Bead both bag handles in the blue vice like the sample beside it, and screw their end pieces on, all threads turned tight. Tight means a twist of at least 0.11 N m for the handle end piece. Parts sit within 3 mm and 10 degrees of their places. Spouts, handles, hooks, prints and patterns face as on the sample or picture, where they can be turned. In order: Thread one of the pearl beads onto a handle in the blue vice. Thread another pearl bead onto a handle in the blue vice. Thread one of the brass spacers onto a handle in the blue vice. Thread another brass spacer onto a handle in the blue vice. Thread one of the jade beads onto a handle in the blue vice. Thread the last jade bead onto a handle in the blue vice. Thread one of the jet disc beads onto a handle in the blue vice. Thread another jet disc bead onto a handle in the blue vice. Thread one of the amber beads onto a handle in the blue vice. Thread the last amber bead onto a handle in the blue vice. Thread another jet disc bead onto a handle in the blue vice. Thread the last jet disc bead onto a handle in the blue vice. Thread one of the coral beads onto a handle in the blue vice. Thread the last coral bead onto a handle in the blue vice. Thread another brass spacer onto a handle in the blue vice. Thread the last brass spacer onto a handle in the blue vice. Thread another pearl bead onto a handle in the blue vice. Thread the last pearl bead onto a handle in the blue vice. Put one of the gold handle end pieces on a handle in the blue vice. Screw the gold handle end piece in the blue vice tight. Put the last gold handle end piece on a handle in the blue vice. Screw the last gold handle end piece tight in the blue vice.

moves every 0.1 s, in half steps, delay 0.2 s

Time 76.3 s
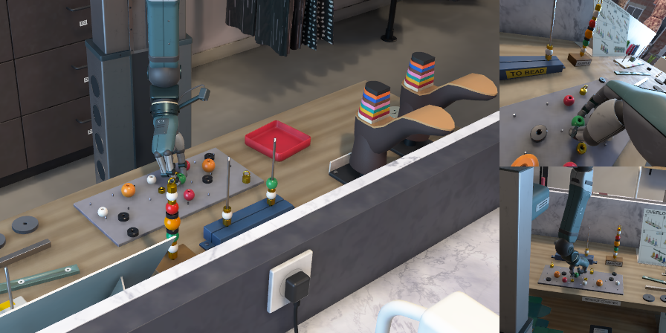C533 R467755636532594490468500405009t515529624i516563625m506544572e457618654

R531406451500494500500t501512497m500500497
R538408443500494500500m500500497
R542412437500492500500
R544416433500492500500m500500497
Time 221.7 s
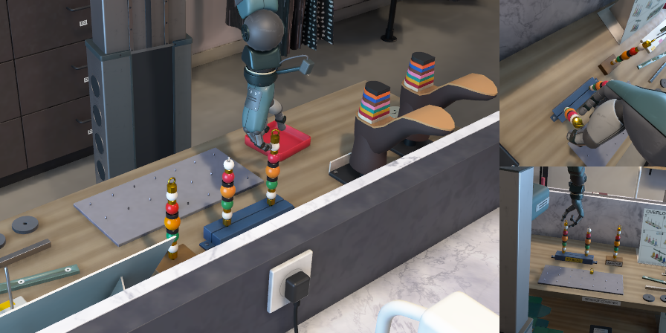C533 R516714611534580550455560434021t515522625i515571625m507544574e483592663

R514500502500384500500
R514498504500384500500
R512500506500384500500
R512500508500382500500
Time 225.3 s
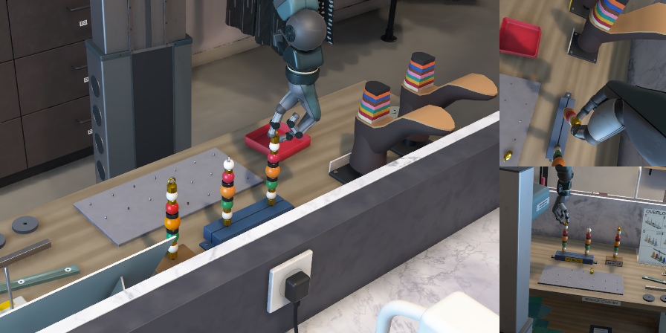C533 R518714613440580494579560508004t514533624i516558624m507544564e492597667

R494500484500612500500
R490500486500612500500t507523491i503484494m500501499
R488498488500612500500
R488498492500608500500
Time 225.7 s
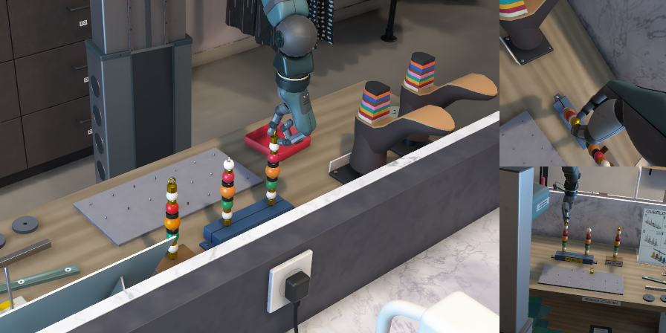C533 R518715611459580544554560442004t513532624i516557624m507544564e488600663

R488500494500600500500
R490500496500578500500
R494500498502554500500
R496500498502530500500
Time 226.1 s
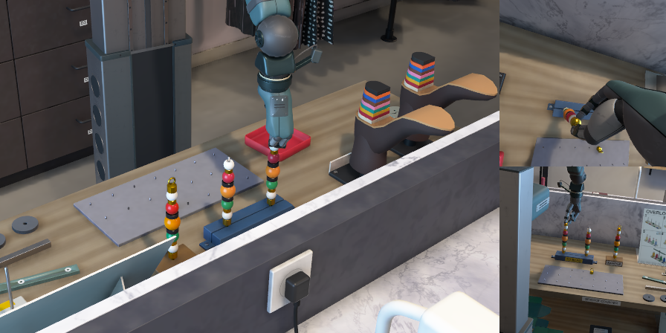C533 R516714611501580560500560420005t513532624i517557624m507545563e484596662

Rt509521493i501487495
R500500500t504509498i500495498
R502500502t501499500i500501500
Rt501497500i501503500
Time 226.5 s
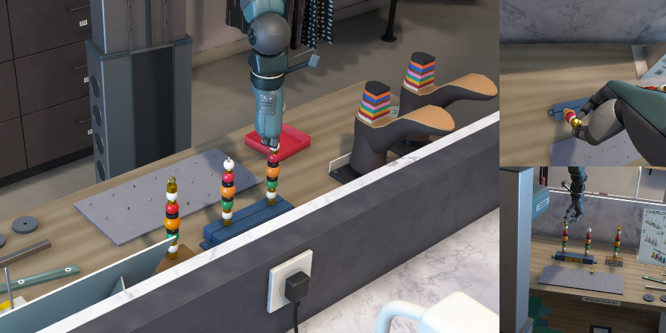C533 R516714611512581558485559421005t511532624i517557624m507545563e484595662

R500500502t501496500i500505500
Rt503491500i499511501m500499504
Rt504492500i498511501m500498507
Rt503496500i499506501m499498508
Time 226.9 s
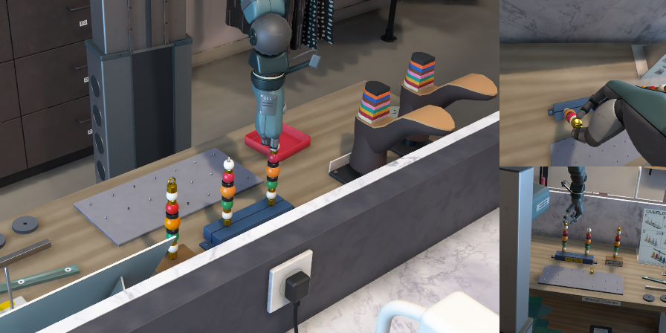C533 R516714611512580559485560421011t511528624i517562624m507545563e484595662

R496498500m499500506
R488492500500502500500m500500504
R472488501t501502500m500500503
R448492503496502498500t501509499i500493498m500500501
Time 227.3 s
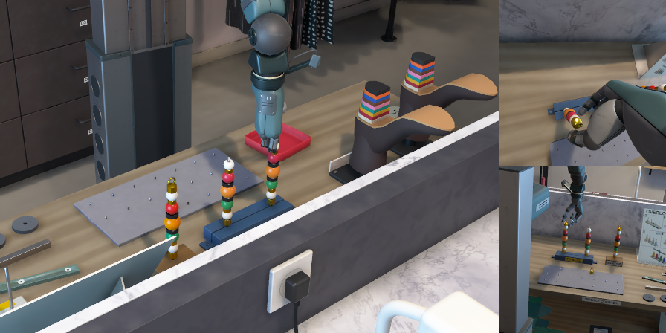C533 R516714611512580559485560421020t514522624i516570625m506543572e483594662

R426506504488498496500t501500501i500499500m500500501
R414524504480488493500t501508499i501491499m500500499
R410540506472478495500t500499500i499501500m500500501
R412552506466470497500t500509498i500493498m500500498
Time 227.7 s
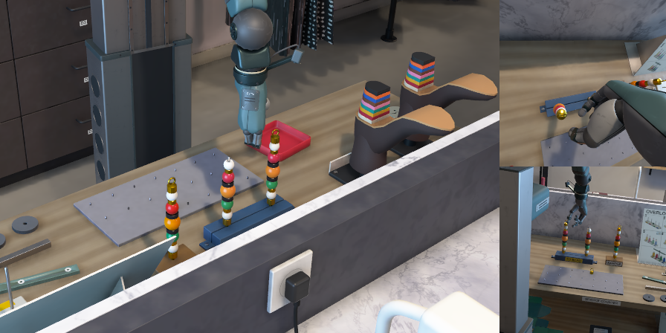C533 R504714611513583554487555418014t515526624i516567625m506543574e476587661

R418560508460466501500t500497501i499504501m500500501
R422566508458464505500
R426570508458466509500
R428574506460468513500
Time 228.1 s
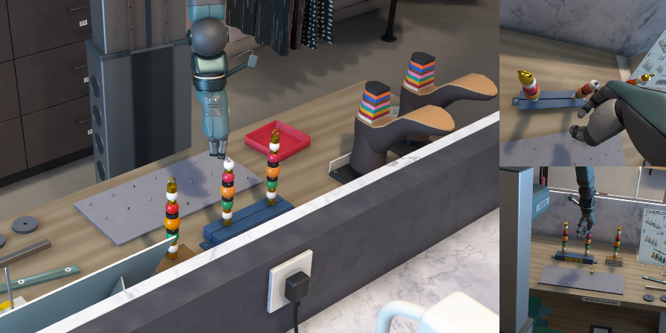C533 R488724612506593536504536407007t515531623i516563624m506543573e469587659

R434574506464472515500
R442570504470480513500
R452558505478488511500
R466538503486494508500
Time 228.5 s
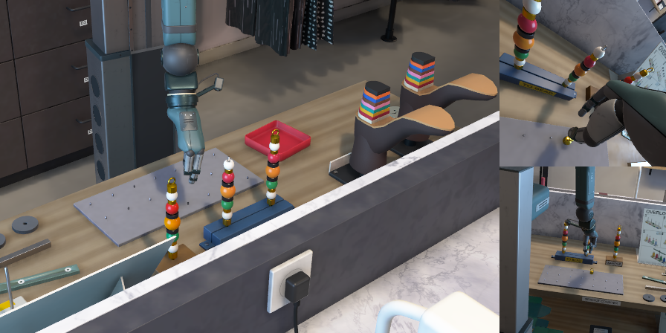C533 R471742612490599505527508404014t516526624i515568625m506543575e461603654

R480522501492498504500
hold
hold
R498500498
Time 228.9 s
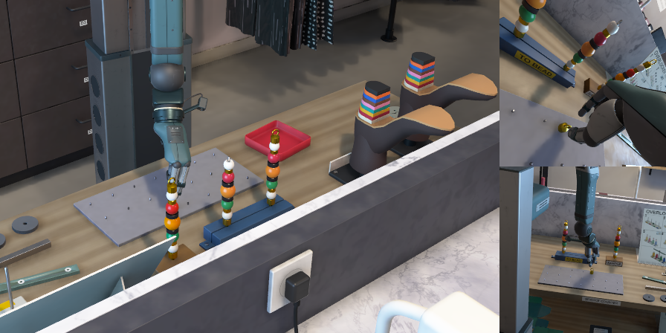C533 R464749612486599496530500405014t516526624i515568625m506543575e458610654

hold
R500502500
R500510498
R500524498
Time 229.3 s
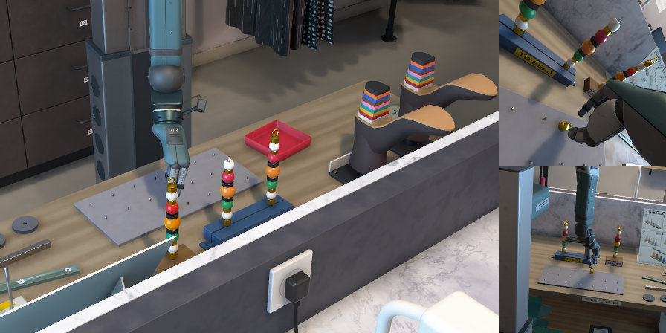C533 R464750612486599495530500405014t516526624i515568625m506543575e458610654

R500538500
R500542500t500506500i500495500
R500534500
R500522500i500495500
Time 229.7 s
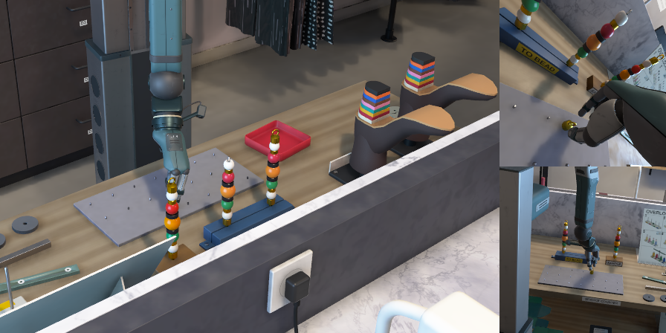C533 R464754612486599496530500405014t516526624i515568625m506543575e458614654

Rt499500500i500494500
hold
Rt500502499i500498499
Rt501506499i501498499m500500498
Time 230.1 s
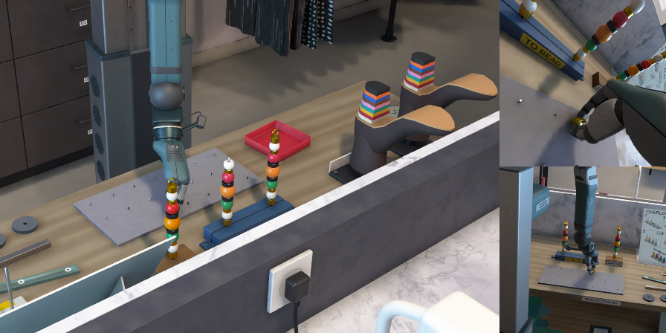C533 R464759612486599496530500405007t515531625i515561626m506543575e458620654

R500500500500502498500m500500497
R500502500502510494500i500496499m500500497
R500502500504516488500t500504499m500500497
R498500500502520486500i500496499m500500497
